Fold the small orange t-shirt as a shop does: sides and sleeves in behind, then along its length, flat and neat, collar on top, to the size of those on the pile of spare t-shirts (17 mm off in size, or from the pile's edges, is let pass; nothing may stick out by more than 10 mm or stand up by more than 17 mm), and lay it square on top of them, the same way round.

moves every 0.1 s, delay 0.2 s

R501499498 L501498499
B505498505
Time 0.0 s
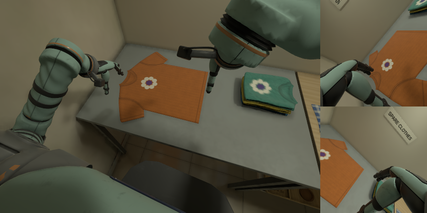C558 R533572318500600500538500593081t513490603i518589604m503590605e596520275 L454600339500600500462500407080t513510603i518411604m503411605e397601285 E522553

B517494516
R502499501 L502499500 B528491526
R505501505 B531489530
B525491524
hold
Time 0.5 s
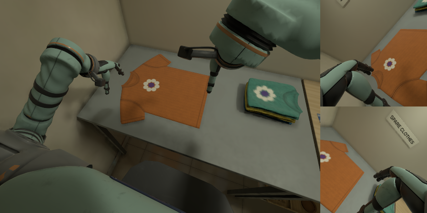C558 R534572318500600500538500593081t513490603i518589604m503590605e597520275 L455600339500600500462500407080t513510603i518411604m503411605e397601286 E522553

hold
hold
hold
hold
hold
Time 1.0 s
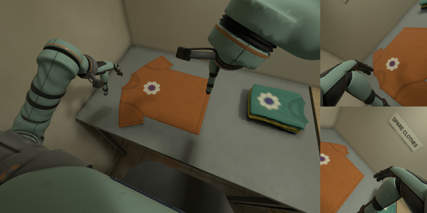C558 R533572318501600500538499593081t513490603i518589604m503590605e597520276 L455600339501600500462501407080t513510603i518411604m503411605e398601286 E522553

hold
hold
hold
hold
hold
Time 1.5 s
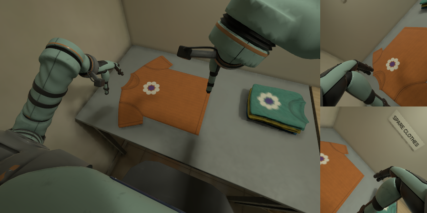C558 R533572318500600500538500593081t513490603i518589604m503590605e596520274 L454600339500600500462500407080t513510603i518411604m503411605e396601284 E522553

R501500500499501502500
R498502499498502505500e501504501
R493504496498503508500e500503501
R488505494496505512500e501504501
R483506492494507517500e503508501
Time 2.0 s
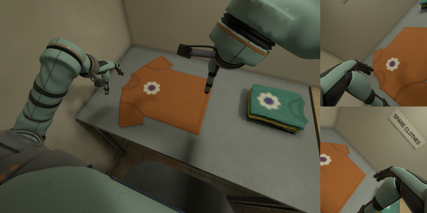C558 R531574317493600497540505591081t513490603i518589604m503590605e596521275 L454600339500600500462500407080t513510603i518411604m503411605e397601285 E522553

R479506490492510522500e503511501
R476506489489514526500e504512502
R472503489485517530500e505512501
R468499487481520534500e507514500
R465493487477525537500e508517500
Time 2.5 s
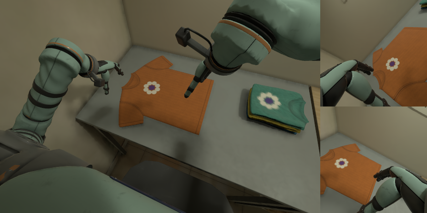C558 R517577312450586486549541577081t513490603i518589604m503590605e598526276 L454600339500600500462500407080t513510603i518411604m503411605e397601285 E522553

R464486488472529540500e507519500
R465478492466533542500e509522499
R469471498460536543500e507522499
R475464505453537543500e508522498
R483460513446538544500e509525497
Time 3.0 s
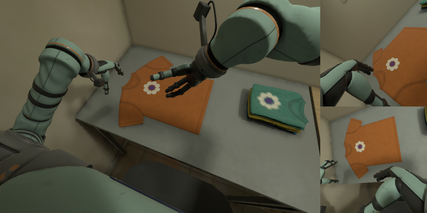C558 R496566309402521501521597509081t513490603i518589604m503590605e601535276 L454600339500600500462500407080t513510603i518411604m503411605e397601285 E522553

R493459522440537545500e509526496
R503461531435536546500e509526495
R514466539432534547500e507527495
R525474545429532550500
R534483552429530554500
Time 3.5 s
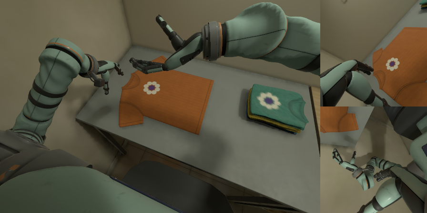C558 R494545325430489571430530435081t513490603i518589604m503590605e604547274 L454600339500600500462500407080t513510603i518411604m503411605e397601285 E522553

R539494556435530556500
R543508557443532554500
R543522555453533546500e485540503
R539535549462534536500e476541505
R536547539466534526500e469545505
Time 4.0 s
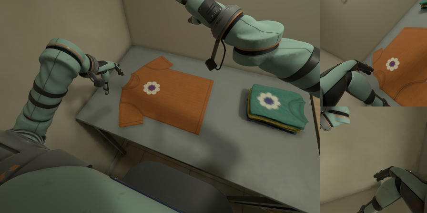C558 R516547357467540586448417519081t513490603i518589604m503590605e602564274 L454600339500600500462500407080t513510603i518411604m503411605e397601285 E522553

R537554528468533518500e467544502
R540557518470531511500e468539500
R540558508471527506500e469534497
R536560498471523503500e471530496
R530558489471519501500e473525495
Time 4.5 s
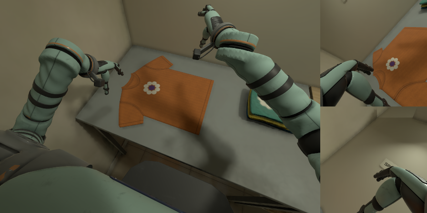C558 R538578371493579560503440580081t513490603i518589604m503590605e586585274 L454600339500600500462500407080t513510603i518411604m503411605e397601285 E522553

R523554483472515501500e475521495
R516548480475510500500e477517495
R511541479478507500500e480514495
R508533480481505500500e484510496
R505525484486503500500e488507497
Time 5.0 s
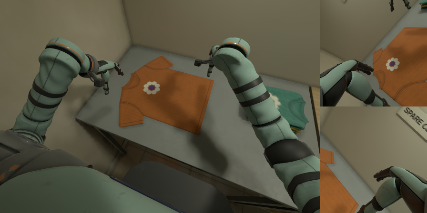C558 R549608361500599516526484595081t513490603i518589604m503590605e574597270 L454600339500600500462500407080t513510603i518411604m503411605e397601285 E522553

R503516488490502500500
R502508492494501500500
R500502496
hold
hold
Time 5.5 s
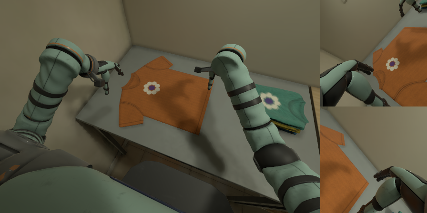C558 R550617356500600500529500596081t513490603i518589604m503590605e571599269 L455600339500600500462500407080t513510603i518411604m503411605e397601285 E522553

R501498499
hold
R501498498
R502497498
hold
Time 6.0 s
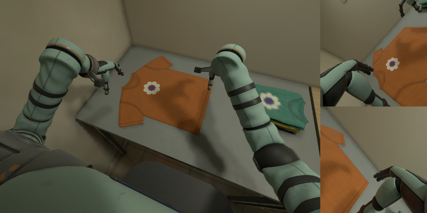C558 R550616356500600500529500596081t513490603i518589604m503590605e571599269 L455600339500600500462500407080t513510603i518411604m503411605e397601285 E522553

hold
R501499500t500501500i500499500m500499500 L502499504
R501501501500501500500t500502501i500498501m500497500e505496503 L504501509t500498501i500502501m500502500
R502503502t500508502i500495501e508495503 L506503516t500493502i500504501m500503500
R503505503t500504501i500496501e507494503 L507504522t500498501i500502501m500502500
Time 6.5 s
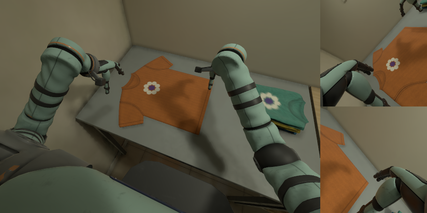C558 R551617356500600500530500596081t513491604i518588605m503589605e572598269 L455601341500600500462500407080t513510603i518411604m503411605e398601286 E522553

R504506505500501501500t500504501e506494503 L509506527t500496501i500504501m500503500
R503508505t500509501i500495501m500497500e506493504 L510509530t500489502i500509502m500506500
R503509505500501500500t500502500i500498500m500495500e506494504 L509511531t500497500i500504500m500505500
R503508505501501500500t500509501i500494501m500496500e505494504 L509511530t500491502i500505501
R503508505501501500500t500498499i500501499m500498500 L509512530t500504499i500497499m500502500
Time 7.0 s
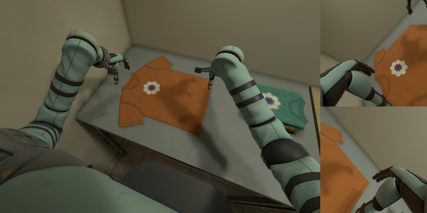C558 R552621359500600499531500595071t513500605i518581606m504585605e575595271 L459606357500600499462499408069t513501606i518420607m503417605e408605293 E522553

R503508504500502500500t500501499i500497499m500495500 L508513529t500501499i500501499m500505500
R503509503t500500499m500495500 L507514528
R502509503t500503500i500496500m500495500 L507515528t500498499i500502499m500505500
R502509503501501501500t500504500i500496500m500495500 L507516527i500504500m500504500
R502509503t500509500i500493500m500497500 L507516526t500496500i500505500m500505500
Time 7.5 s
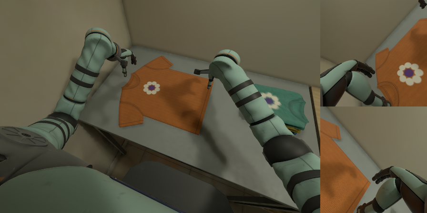C558 R554627362500600500533500594064t513502605i518578605m504578605e575594272 L464614373500600499462499408066t513501605i518421605m504423605e418606300 E522553

R502509502500501500500t501521499i500486500m500493500 L506517526502499500500t500496500i500505500
R502509502500502500500t500502500i500496500m500496500 L505518525i500505500m500504500
R502509502t500504500i500495500m500496500 L505520524t500497500
R502509502500501500500t499494500i500502500m500497500 L505522524501500500500t500497500i500504500m500503500
R502509501 L505523522t500497500
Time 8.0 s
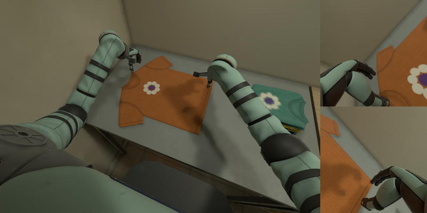C558 R554633364499600500536500593045t513512605i518568605m504572605e574594272 L467625388500600499463500407055t513496605i518428605m504428605e425604305 E522553

R501509501501501500500t500498500i500501500m500498500 L504521520t500496500i500503500m500503500
R501508500m500498500 L502518516
R501505499500501500500t500501500i500499500 L502515512t500496500i500502500m500502500
R500503499t500504500i500497500 L501510508t500496500i500503500
R500502499t500501500i500499500 L501506505t501485498i500511499m500506499
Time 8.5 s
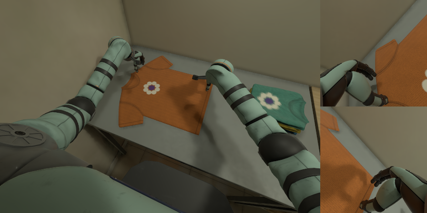C558 R555638365500600500537500593046t513510605i518568605m504568605e572594273 L468637399500600499462499407047t513492605i518432605m504432605e431602310 E522553

Lt500499500i500501500m500501500
Ri500501500 Li500497500m500499500
hold
Li500497500
hold
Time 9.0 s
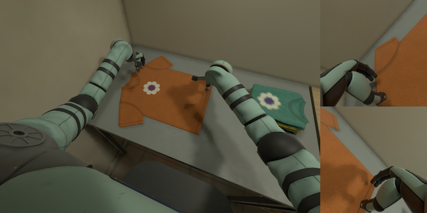C558 R555639365500600500537500593044t513512605i518567605m504568605e572594273 L468639400500600500463500407042t513488605i518433605m504433605e432601311 E522553

hold
hold
L501496498
hold
hold
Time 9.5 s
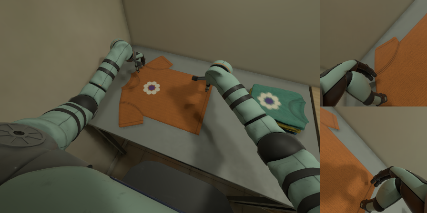C558 R555639365500600500537500593044t513511605i518567605m504568605e572594273 L468639400500600500463500407044t513489605i518433605m504432605e432601311 E522553

hold
R500499498 L500499498
R500501498 L500503498
R501503499 L501506499
R501503499 L501506499
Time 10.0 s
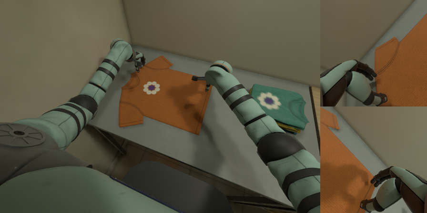C558 R555640365500600500537500593044t513511605i518567605m504568605e572594273 L468640400500600500463500407044t513489605i518433605m504432605e432602311 E522553

R500502499 L501505499
R500503498 L501505498
R501503498 L500504498
R501502498 L500503498
R500501499
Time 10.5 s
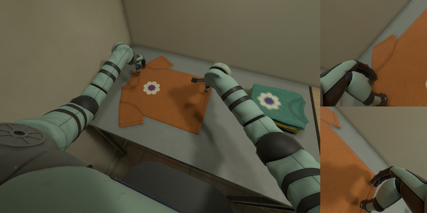C558 R555643365500600500537500593044t513511605i518567605m504568605e571594273 L468644400500600500463500407044t513489605i518433605m504432605e433602310 E522553

R500501499 L501499499
L501499499
L501500499
R501499498 L500501499
R501500498 L500501498
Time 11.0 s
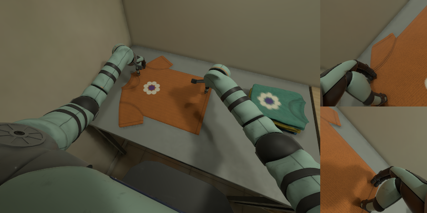C558 R555644365500600500537500593044t513511605i518567605m504568605e571594273 L469645400500600500463500407044t513489605i518433605m504432605e433602310 E522553

L500500498
R500500498 L500501499
hold
hold
hold
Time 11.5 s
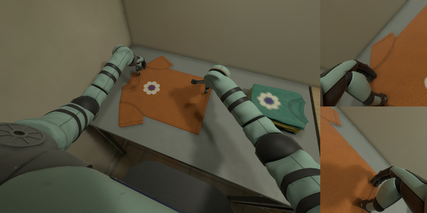C558 R555645365500600500537500593044t513511605i518567605m504568605e570594273 L468646401500600500463500407044t513489605i518433605m504432605e433602311 E522553

R500499500
R500501499 L500502498t500500499
R500503499
R500502499
R500500499 Lm499500501
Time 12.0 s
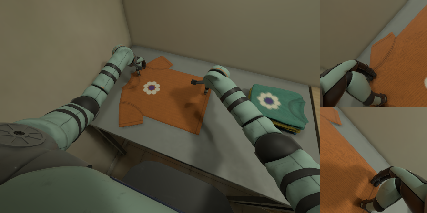C558 R555646366500600500538500593044t513511605i518567605m504568605e570594273 L469646401500600500463500407044t513489604i518432605m504432605e433602311 E522553

hold
R501500499 Lt500499501
R501501499
hold
hold
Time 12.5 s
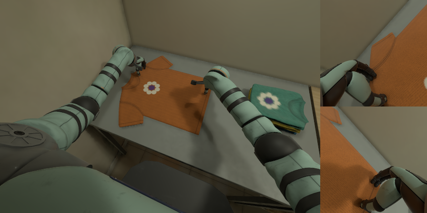C558 R555646366500600500537500593044t513511605i518567605m504568605e570594273 L469646401500600501463501407044t512489604i518432605m503432605e433602311 E522553

Ri500501500 Lm500501500
Rt500499499m499499500 L500501499i501500501
hold
hold
hold
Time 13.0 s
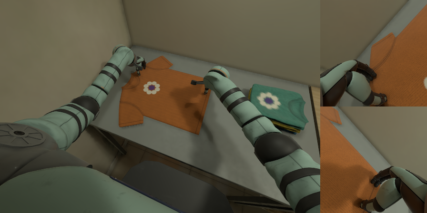C558 R555646366500600500537500593044t513511604i518567605m503568605e570594273 L469646401500600501463501407044t512489605i518433606m503432605e433602311 E522553

Lm501500500
Rt500500501m500500501
Ri501501500
Li500499499
Rt500503500i500499500m500499500 Lt500498500i500502499m500501500
